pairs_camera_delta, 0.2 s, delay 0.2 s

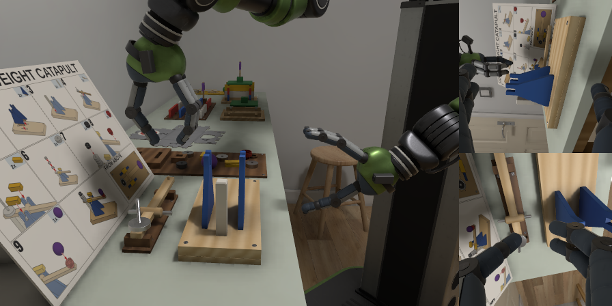R -100 -30 562, 11 95 30, 99 -7 -14, 31, tips 0 -25 145, 12 24 147, -12 24 147. L 150 34 638, -100 1 8, 3 95 31, 126, tips 0 75 145, 12 -74 147, -12 -74 147. Base. Camera 1069, 0 -95 -31

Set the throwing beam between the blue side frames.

R: position x=-32 y=+66 z=+57 rotation rx=-0.2 ry=-2.6 rz=-0.6 grip=+1 thumb thumb_x=+0 thumb_y=+0 thumb_z=+0 index index_x=+0 index_y=+1 index_z=+0 middle middle_x=+0 middle_y=+0 middle_z=+0 | L: position x=+0 y=+0 z=+0 | base forward=+0 left=+0 turn_left=+0.0
